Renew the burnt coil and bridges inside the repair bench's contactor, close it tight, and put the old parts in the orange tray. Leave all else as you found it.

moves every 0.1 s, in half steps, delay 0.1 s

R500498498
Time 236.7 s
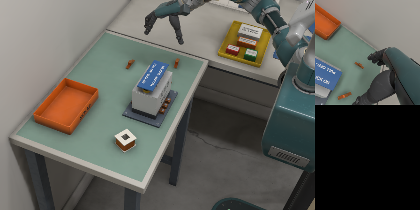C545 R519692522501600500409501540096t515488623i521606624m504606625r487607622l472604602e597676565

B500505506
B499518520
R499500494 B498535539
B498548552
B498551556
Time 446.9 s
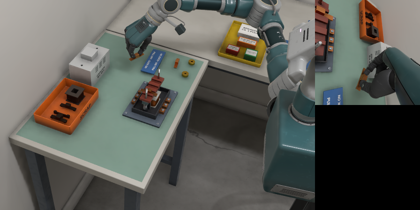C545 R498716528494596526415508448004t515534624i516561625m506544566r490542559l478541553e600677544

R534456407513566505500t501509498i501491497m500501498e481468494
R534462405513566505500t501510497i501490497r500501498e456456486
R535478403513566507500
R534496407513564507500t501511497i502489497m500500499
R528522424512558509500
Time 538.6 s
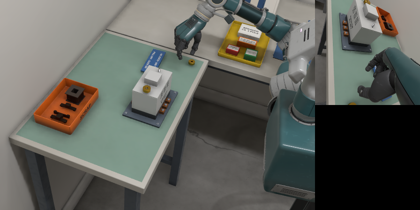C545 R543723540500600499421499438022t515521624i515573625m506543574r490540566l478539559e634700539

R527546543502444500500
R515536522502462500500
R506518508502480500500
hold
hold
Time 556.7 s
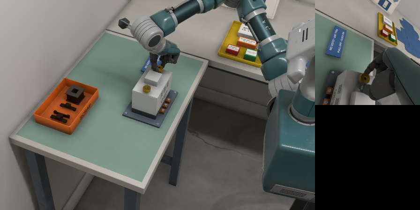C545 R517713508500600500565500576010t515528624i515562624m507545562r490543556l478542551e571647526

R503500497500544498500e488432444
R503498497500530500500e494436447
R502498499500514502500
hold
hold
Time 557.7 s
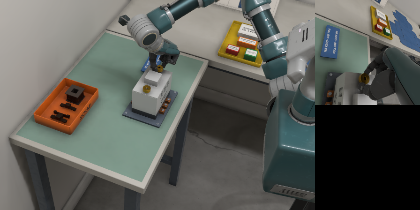C545 R517713508500600500564500577012t516527624i515563625m507545562r490543556l478542551e572635518

R499492498502382500500t499498500i500502500e569562575
R499492498501382502500t499498500i500502500e579580578
R499494496502384500500e586604579
R501496496502384500500i500503500m500499505r500498504l501498503e593616569
R500498498502384500500m500499506r500499504l500499503
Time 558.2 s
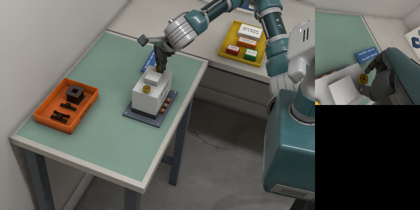C545 R517711508500600499464501593016t515524624i515566625m507545562r490543556l478542551e591652536

R501498496502388500500i500503501m499500506r500498507l501498505
R501498496500390500500m499500506r500500504l500499503
R501500496500394500500m500500502r500500504
R501500496500400502500m500500502r500500502l500500502
R501500496500402502500m500500502r500500502
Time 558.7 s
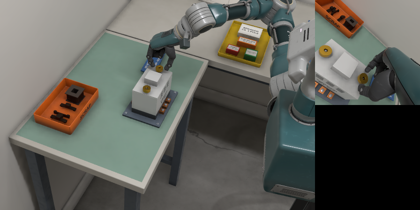C545 R517711507501600500402501519018t515524624i515570626m506544571r490541563l478540556e612675544

R501500496500402500500
R503500497500402500500m500500502r500499501l500500502
R503498497500398500500m500500502r500499501
R502498499500394500500
R502498499500388500500
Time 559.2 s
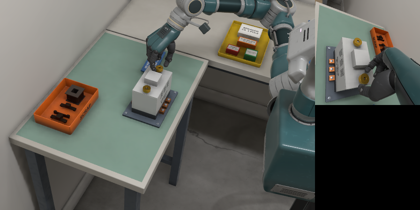C545 R517711507501600500423501436018t515524624i515570626m506543573r490540565l478540559e611677544

R503500497500384500500
R503498495500382500500
R503498497502382500500i500501500e401472477
R502500499502382500500e404468470
R504500499502382500500
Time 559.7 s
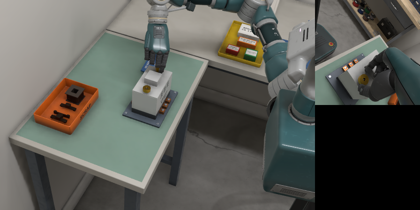C545 R517711507500600500516500401018t515524624i515569626m506543574r490540566l478540559e589670541

R504502499502386499500e422480466
R502504499502392499500l501499500e436472465
R502506499502392499500e449438455
R502506500504388501500e462420450
R502502500504410501500e478436460
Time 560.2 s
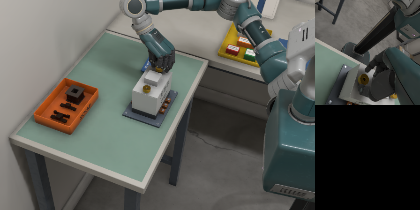C545 R517712507500600499592500462018t515524624i516570626m506544574r490540566l479539559e570660532

R502500499502454499500
R502500500
hold
hold
Rt500506500i500494500
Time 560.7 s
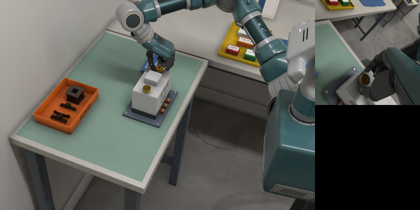C545 R517713508500600500600500502018t515524624i516570626m506544574r490540566l479539559e568652527

Rt500511500i500488500
Rt500503499i500496499
Rt500508497i501495497m500500498r500500498l500501498
Rt501514495i502490495m500500497r500500497l500500497
Rt501517495i502487495m500500497r500500497l501500497
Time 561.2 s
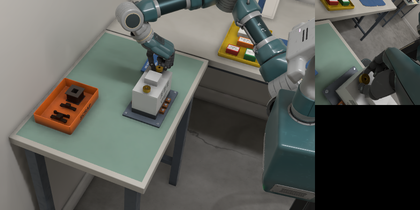C545 R517713508500600501600500502012t515526624i516563625m506544574r490540565l479539559e568652527

R503498497500524500500t501518495i502487496m500500497r500500497l501501497
R503498495500568502500m500500497r500500497l501501498e514508511
R503498495498600501500m500500497r500500497l500500498
R503498497498612501500m500500497r500500497l500500498e544534539
R503498497498614500500i501488496m500500497l500500498e557550548
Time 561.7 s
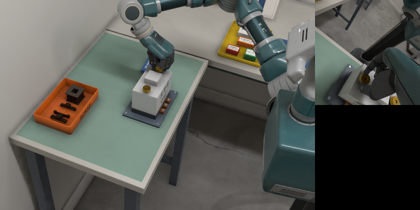C545 R517713507499600501592501462010t515528624i517562624m506544569r490540560l479540555e571654529

R503498497500614500500e571556549
R501498494500614500500t503517495m500500497r500501498l500501498
R501498496500614502500e590552539
R501498496500614502500
R500498498498614501500t504517495m500501498r499501499l500501499
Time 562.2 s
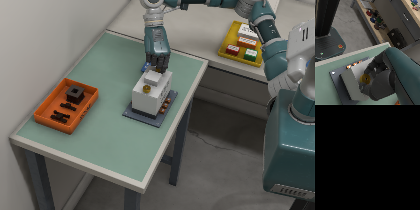C545 R517713507501600501515501401009t514528624i516562624m507544564r491541557l479541552e590666541

R499498498500612502500
R499500498500610502500
R496500499500608502500t504515496r500502499
R498502500500604500500
R498500500500600500500
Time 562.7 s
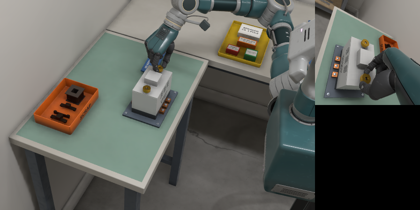C545 R517713507500600500425500434009t516530624i516563625m507545562r490542556l478542551e611677544

R500498500500600500500e515498497
R500498500500600500500
R500498502500604500500t500514496i502485495
R500500502500606500500
R501498502500610500500
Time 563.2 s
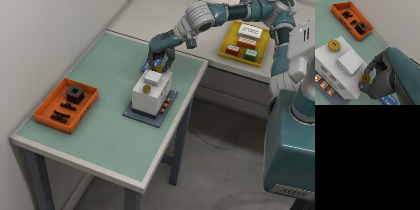C545 R517713507501600499402501519009t518530624i516563625m507545562r490543556l478542551e612675544

R501498502500612500500
R502498500500614500500
R504500501500614500500e400432461
R504500501500614500500
R506498501500614498500e414458455
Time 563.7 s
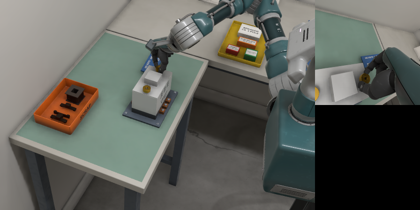C545 R516713508500600499464501593009t518530624i517563625m507545562r490543556l478542551e589658538

R506500499499614498500e424462454
R507500497499614498500t498516495e439460453
R507498497500596500500e458460458
R507498497500570500500
R507498497498554500500
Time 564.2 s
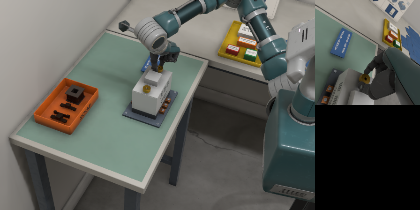C545 R517713508499600501557500582010t517529624i517562624m507545562r490543556l478542551e572647527

R507502496497548497500e486468470
R505500495496544499500i501488496e489428442
R505498495498530501500e493440451
hold
R505500497498502500500
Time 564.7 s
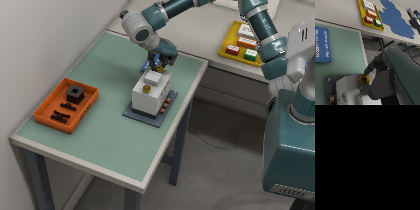C545 R517713508500600501585500553010t517528624i516561624m507545562r490543556l478542551e569637517

hold
R503498497500500500500
hold
hold
hold
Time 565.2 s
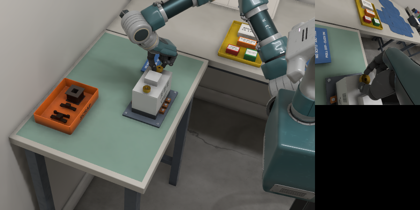C545 R517713508500600502586499551010t517528624i516561624m507545562r490543556l478542551e568636517

R503500497496476499500t500516496i501491497
R503500495496448499500t500507499i501496499
R505498495498418500500t500499500i500501500
R503496495498396500500t499499500i500501500
R501494496498384500500t498498500i500502500e561528555
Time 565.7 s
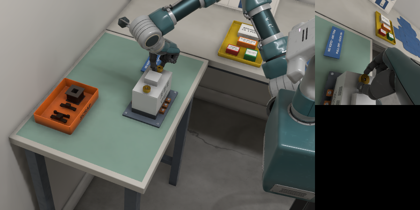C545 R517713508500600501557499582012t519526625i516562625m507545562r490543556l478542551e571636518

R499492496500380500500t498499500i500502500e573558574
R499494498500380502500t499497500i500502500e582584582
R499496496500382502500i500502500m500500501r500499501l500500501e588604580
R499496496500382500500t499499499i500503500m500499506r500498504l500499504e594618571
R501498496502384500500t499500500i499503501r500497505l501497504
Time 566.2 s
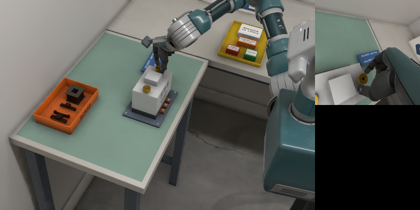C545 R517711508500600499455501589017t517523625i516566625m507545563r490542556l478542551e591651536

R501498496501388502500i499503501m500500506r500499506l500499504
R501500494500390502500m500500506
R501500494500394500500t499501500i500501500m500500502r500500502l500500502
R501500496500400500500m500500502r500500502
R501498496500402500500m500500502r500500502l501500502
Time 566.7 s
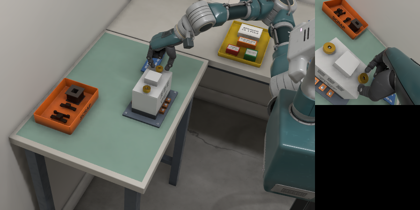C545 R517711507501600500401501510018t515524625i515569626m507544571r490540563l478540556e612675544

R501500496498402501500r500500502
R501498496500400502500r500500502l500500502
R502498499500398500500m500500501
R503498497500394500500
R503500497500390500500l501499501
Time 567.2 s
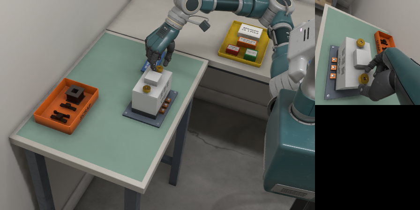C545 R517711507501600500430501428017t515524625i515570626m507543574r490540566l478540559e611677544

R503500497500384500500
R503498497500382500500
R503498497502382500500i499502500
R503500497502382500500e406470470
R504500499502382500500
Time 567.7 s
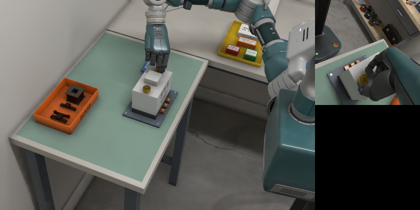C545 R517711507500600500527500404018t515524625i515570625m507544574r490540566l479539560e589670541

R504500499502386499500i500499500e422478466
R502504500502392499500i500499500e434472464
R502506499502392499500e449438455
R502506499504388501500e462420450
R502502499502410500500e478440462
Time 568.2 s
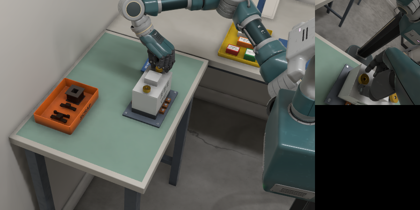C545 R517712507500600499596500471017t515524625i515570625m507544574r490540566l479539560e570660532

R502500500502454499500
hold
R502500500500498500500
hold
hold
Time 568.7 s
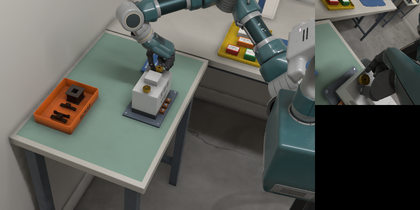C545 R517713508500600500600500502018t515524625i515570625m507544574r490540566l479539560e568653527

Rt500506500i500494500
Rt500511500i501489500
Rt500505499i501496499
Rt501510497i501494497m500500498r500500498l500501498
Rt502516494i502489495m500500497r500500497l501500497
Rt502517495i502488496m500500497l501500497
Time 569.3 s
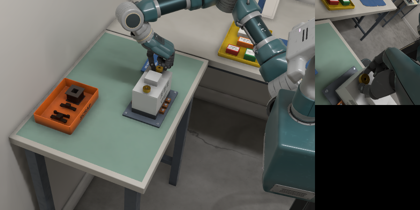C545 R517713508500600500600500502011t515527625i516563625m507544574r490540566l479539559e568653527

R503498497500526500500t502519494i502487496m500500497r500500497l501500497
R503498495500568500500m500500497r500500497e512506511
R503498495500600500500m500500497r500500497l500500498
R503498495500612500500m500500497r500500497l500500498e543530535
R503498495500616500500m500500497l500500498e559548546
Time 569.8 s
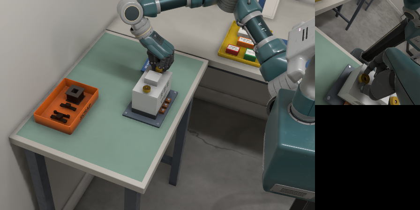C545 R517713507500600500593500462010t515528624i516562624m507544569r490540561l479539555e570654530

R503498495498616501500m500500497r500501497l500501498e573556550
R503498495498616501500
R501498496498616500500m500500497l500501499e591552540
R501498496500616500500m500501498r499501499l500501499
R501500496500614502500
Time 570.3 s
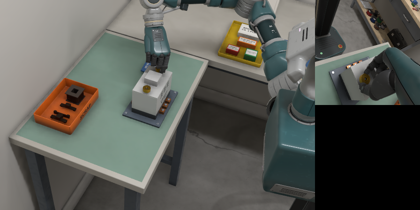C545 R517713507500600501515501401010t514528624i516562624m507544564r491541557l479540552e589666540

R501498496500614502500
R499500498498612501500t506518495r500501499l500501499
R494502499500610502500
R494502501500604502500
R496502501500602500500t503515496r500501499
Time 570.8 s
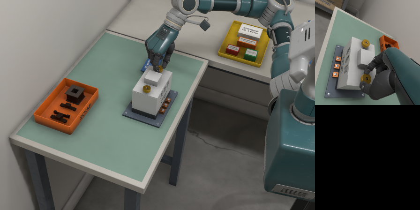C545 R517713507501600500425500434008t515531623i516562625m507545563r490542556l478542551e611677544

R498500501502600500500t501515496i502485495
R500500502502600500500e496488499
R500500502500602500500
R501500502500606502500
R501500502500610502500
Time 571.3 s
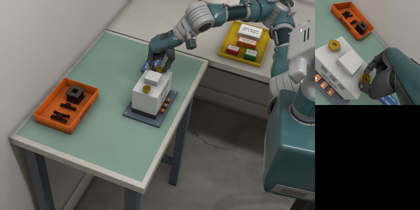C545 R516713507501600500402501519008t518530624i516563625m507545563r490543555l478542551e612676544

R501500502500614500500
R503500503500614498500e400426471
R504500501500614498500t498515495e400424461
R506500501500616500500
R508500500500616498500e414458455
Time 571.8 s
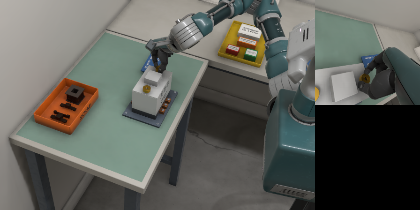C545 R516713508499600499463500593009t518530624i517562625m507545563r490543555l478542551e589659538

R508500500499614498500e427454450
R509500498499612498500e439458453
R509500496499594498500e458466461
R507500496499566498500e473480473
R507500496499546498500
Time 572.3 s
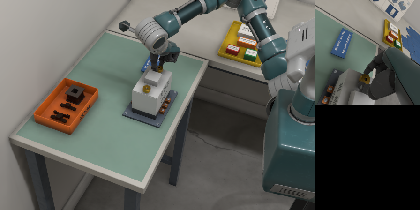C545 R517713508499600501557500582009t518529624i517561624m507545563r490543555l478542551e572648527

R506500493497540497500t498518494i501487495e484494488
R506502491497540497500e489452460
R506500493498538500500e491426440
R506498493498524500500e496448456
hold
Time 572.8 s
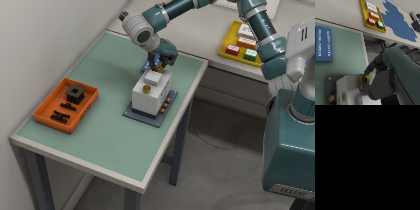C545 R517713508500600501584500555009t518528624i516561624m507545563r490543555l478542551e569638519

hold
R502498499500500500500t497518495
hold
hold
hold
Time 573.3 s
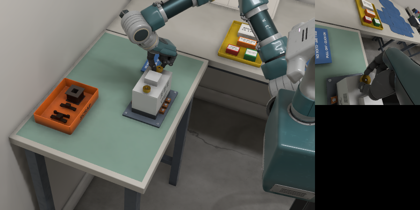C545 R517713509500600502586499552009t516528624i516561624m507545563r490543555l478542551e568636516

hold
R502498499500500500500
hold
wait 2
R506500493494476499500t499512497i501492498
R507500489494448499500t500503499i500498499
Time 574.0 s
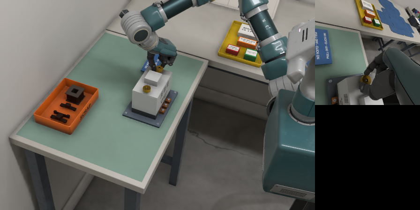C545 R517713509499600503585499553009t515528624i516560624m507545563r490543555l478542551e568636516

R506498491496418499500t500499500i500501500
R504498493499396498500t498499500i500501500e544514539
R502494492499384498500t497499500i500502500e558536559
R499492494498380500500t498499500i500502500e571560574
R499494496500380500500t499498500i500503500e582580580
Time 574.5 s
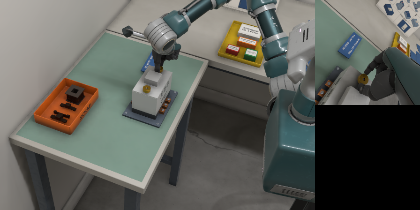C545 R517712508500600500518500598014t516525625i515563624m507545563r490543555l478542551e578638524

R499496496500382500500e588604580
R499496496502384500500i500503501m500499504r500499504l500499503e594616571
R500498498501384502500i500503501m500498507
R501498496500386502500i500503501m499498507r500498507l501498506
R501498496500390500500m499500506r500499504l500499503
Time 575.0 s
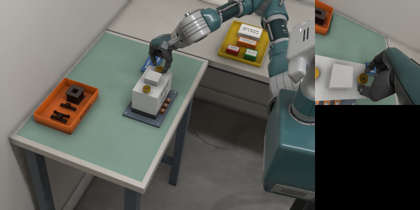C545 R517712508501600500422501563017t515523625i516568625m507543568r490542559l478541553e600663541

R501500496500396500500r500500504l500500503
R499500496500400502500t500501500m500500502r500500502l500500502
R501500496500402502500m500500502r500500502
R501498496500402500500r500500502
R501498496500400500500i499501500m500501501r500500502l501500501
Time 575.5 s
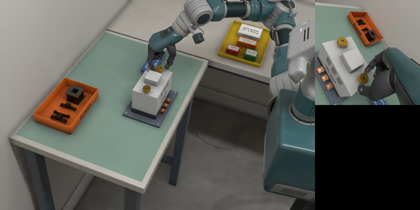C545 R517712507501600501403501476017t515524625i516569626m506543573r490541564l478540558e614678544

R501498496500398500500r500499501
R503498497500394500500
R503498497500390500500l500499501
R503500495500384500500i500501500
R503500495500382500500
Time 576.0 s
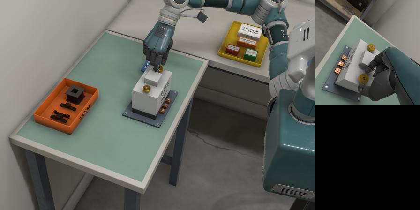C545 R517711507500600500463501407017t515524625i515568625m506543574r490540566l479539559e604674544

R503500495500380500500e401474477
R503500497502380499500i500502500e402470469
R504500499502382499500e410468465
R504502499502382499500i500499500
R504504501502382499500i500499500e433464460
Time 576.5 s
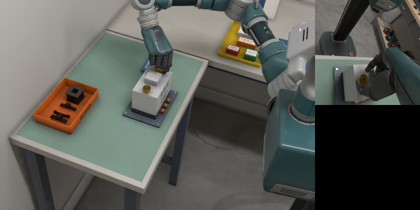C545 R517711507500600499564500423018t515524625i515570625m506544574r490540566l479539559e580666538

R502506500504382499500e448434451
R502502500504384501500e464422451
R502500499502420499500e481448467
R502500500502466499500
R502502500
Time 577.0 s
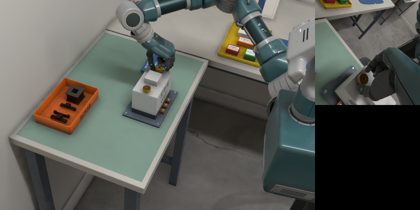C545 R517713507500600500600500501017t515524625i515570625m506544574r490540566l479539559e568653528

hold
R503498497500500500500t500502500i500498500
Rt500508500i500493500
Rt499509500i500491500
Rt500505499i500497499
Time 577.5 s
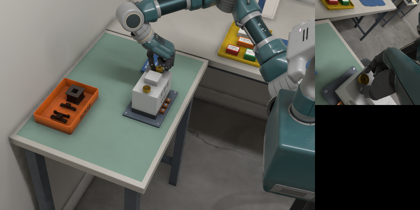C545 R517713507500600500600500502014t516526625i515566626m506544574r490540566l479539559e568653527

Rt500510496i501494497m500500497r500500498l500501498
Rt501517494i502489495r500500497l501500497
R502500499500502500500t501518494i502488496m500500497r500500497l501501497
R503500497500538500500t501519494i502487496m500500497r500500497l501501498
R505500497500584500500t501519495m500500497r500500497l500500498e519508515
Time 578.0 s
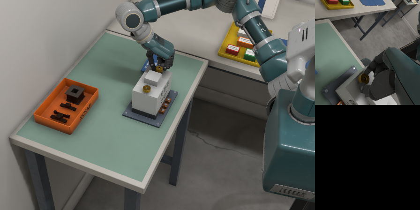C545 R517713507500600500600500499010t515528624i516562624m506544571r490540563l479540556e567653527

R505500497500612502500m500500497r500500497l500500498
R503500497500618502500t503519495m500500497r500500497l500500498e552540543
R503500497498620500500m500500497r500501497l500501498e566558552
R503500497498620500500e579562551
R503500497498620500500m500500497r500501498l500501498
